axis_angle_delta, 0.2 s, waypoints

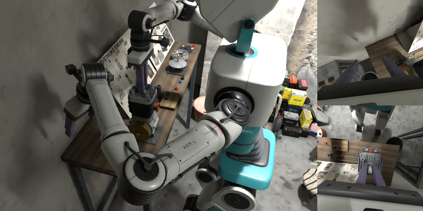R 392 77 253, 0 0 -100, -6 100 0, 20. L 508 318 230, 42 -7 -91, -18 -98 0, 93. Base. Camera 34 773 824, 29 -70 -65, -92 -39 0

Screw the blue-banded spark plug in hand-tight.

right position: 0.0 -0.1 0.1; rotation: 0.00 0.00 -1.00 27.0; gripper: 0.0
left position: -0.1 -0.1 0.0; rotation: -0.10 -0.64 0.76 0.8
base: 0.0 0.0 -0.1
